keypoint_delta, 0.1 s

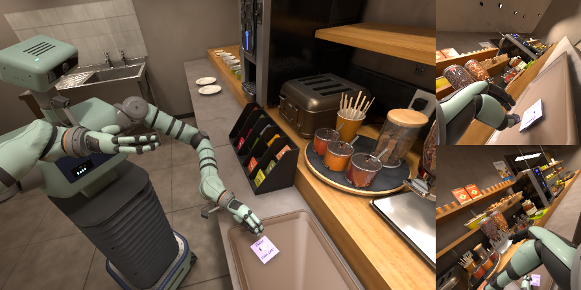R -185 221 368, 77 18 62, 63 0 -78, 81, tips 13 -10 103, 18 89 104, 3 90 105. L 53 602 338, 52 73 -45, -55 68 48, 16, tips 13 -26 105, 20 -53 105, 6 -54 105. Camera 1478, -6 60 80, 99 11 0

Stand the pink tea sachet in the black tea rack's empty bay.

R500500500500500500500500500 L493479506492509506507490493t500507500i500493500m500493500
